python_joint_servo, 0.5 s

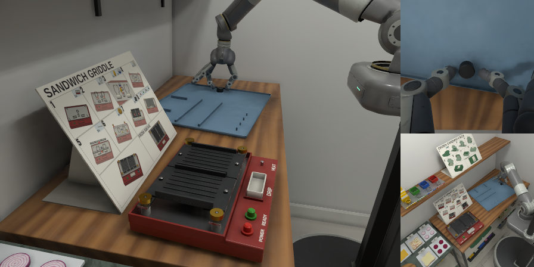R joints 25 63 -22 65 8 65 -72, 626 -421 897, 3 0 -100, 100 6 3, 43, tips 0 -34 176, 30 123 159, 0 32 178, -30 125 157. Torso joints 830. Base. Camera 403 980 1301, 20 -89 -42, -97 -23 3
arm.servo_j([0.439, 1.093, -0.391, 1.138, 0.145, 1.134, -1.254])
arm.gripper.move(0.043)
arm.move_thumb(0.000, -0.034, 0.176)
arm.move_index(0.030, 0.123, 0.159)
arm.move_middle(0.000, 0.032, 0.178)
arm.move_ring(-0.030, 0.125, 0.157)
torso.move(0.830)
base.move(0.000, 0.000, 0.000)

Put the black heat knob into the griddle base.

arm.servo_j([0.442, 1.106, -0.386, 1.135, 0.151, 1.118, -1.251])
arm.gripper.move(0.035)
arm.move_thumb(0.000, -0.030, 0.176)
arm.move_index(0.030, 0.125, 0.157)
arm.move_middle(0.000, 0.027, 0.178)
arm.move_ring(-0.030, 0.124, 0.157)
